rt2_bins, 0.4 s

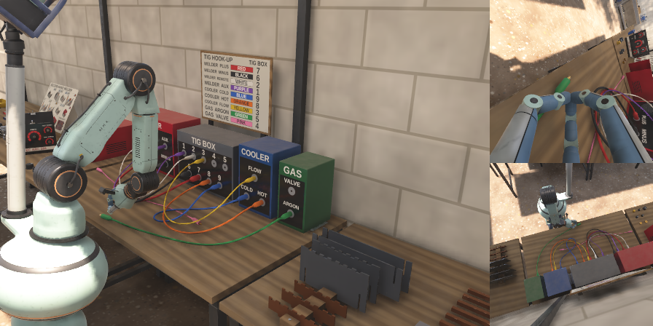R 226 195 70, -11 80 -59, 82 41 40, 0, tips 0 -8 143, 6 2 142, -5 2 143. Base. Camera -507 -1253 782, 66 67 -33, 71 -70 1

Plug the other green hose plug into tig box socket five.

0 131 100 128 128 130 128 194 128 111 133 148 139 136 107 139 136 128 128 128
